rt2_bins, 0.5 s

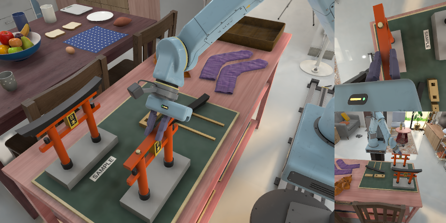R 495 419 229, -1 66 -75, 100 0 -1, 19. Base. Camera 232 748 660, 41 -63 -66, -85 -52 -3

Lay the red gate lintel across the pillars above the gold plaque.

0 128 128 122 128 127 128 255 128 128 128
